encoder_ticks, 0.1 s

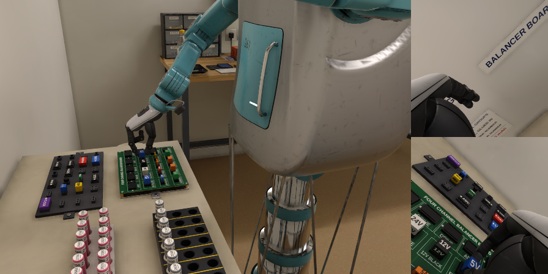R joints 26 64 -72 123 3 -59 82, 349 -267 47, 1 0 -100, 100 -3 1, 3, tips 15 34 124, 16 59 126, 7 45 63. L joints 99 -4 -56 72 48 -109 59, 517 -36 506, 0 0 -100, -100 0 0, 96, tips 15 12 123, 21 -106 124, 4 -106 125. Torso joints 445. Base. Camera 397 654 476, -23 -89 -39, -97 25 0
2345,2771,1233,3443,2083,1375,2976,3,15,34,124,16,59,126,7,45,63,3177,2008,1411,2873,2591,804,2719,96,15,12,123,21,-106,124,4,-106,125,445,0,0,2048

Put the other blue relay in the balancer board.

2341,2769,1234,3445,2071,1369,2985,0,16,45,120,18,47,122,7,45,62,3177,2008,1411,2873,2591,803,2719,96,15,12,123,21,-106,124,4,-106,125,445,0,0,2048
